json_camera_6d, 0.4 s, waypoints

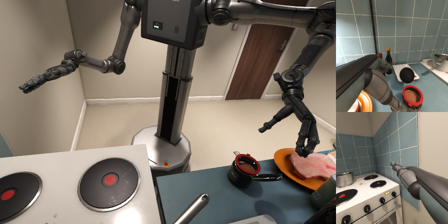R -456 -79 722, 31 93 -18, -55 3 -84, 34, tips 68 123 88, 31 168 119, 5 183 121, -20 166 124, -47 144 104. L 373 88 562, -59 80 9, -35 -36 87, 114, tips 18 13 147, 25 -124 148, 5 -125 149, -15 -125 145, -33 -123 122. Camera 1431, 12 -82 -56
{"right": {"position": [-0.456, -0.079, 0.722], "rotation": [0.776, -0.360, -0.518, -0.547, 0.026, -0.837], "gripper": 0.034, "thumb": [0.068, 0.123, 0.088], "index": [0.031, 0.168, 0.119], "middle": [0.005, 0.183, 0.121], "ring": [-0.020, 0.166, 0.124], "little": [-0.047, 0.144, 0.104]}, "left": {"position": [0.373, 0.088, 0.562], "rotation": [-0.726, -0.482, -0.491, -0.350, -0.356, 0.867], "gripper": 0.114, "thumb": [0.018, 0.013, 0.147], "index": [0.025, -0.124, 0.148], "middle": [0.005, -0.125, 0.149], "ring": [-0.015, -0.125, 0.145], "little": [-0.033, -0.123, 0.122]}}

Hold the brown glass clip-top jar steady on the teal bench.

{"right": {"position": [-0.462, -0.043, 0.747], "rotation": [0.776, -0.359, -0.519, -0.547, 0.026, -0.837], "gripper": 0.034, "thumb": [0.066, 0.124, 0.088], "index": [0.032, 0.172, 0.114], "middle": [0.005, 0.182, 0.121], "ring": [-0.021, 0.172, 0.116], "little": [-0.048, 0.146, 0.101]}, "left": {"position": [0.368, 0.124, 0.588], "rotation": [-0.726, -0.482, -0.491, -0.349, -0.357, 0.866], "gripper": 0.114, "thumb": [0.018, 0.013, 0.147], "index": [0.025, -0.124, 0.148], "middle": [0.005, -0.124, 0.149], "ring": [-0.015, -0.125, 0.145], "little": [-0.033, -0.123, 0.122]}}
